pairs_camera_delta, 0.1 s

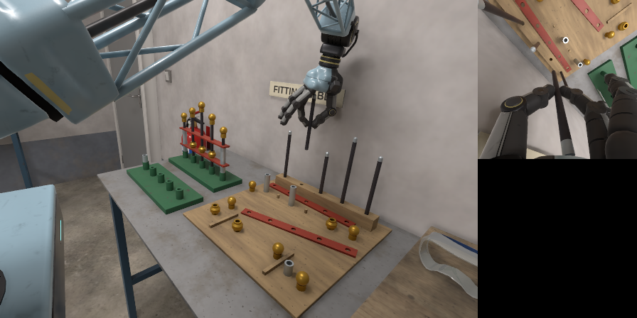R 241 -126 855, -17 87 45, -99 -15 -8, 5, tips 0 -16 175, 30 95 176, 0 12 177, -30 94 176. Camera 466, 4 -93 -36

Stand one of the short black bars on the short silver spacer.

position x=-15 y=-51 z=-18 rotation rx=-0.2 ry=+0.0 rz=+0.1 grip=-5 thumb thumb_x=+0 thumb_y=+26 thumb_z=-13 index index_x=+0 index_y=+0 index_z=+0 middle middle_x=+0 middle_y=-39 middle_z=-24 ring ring_x=+0 ring_y=+0 ring_z=+0
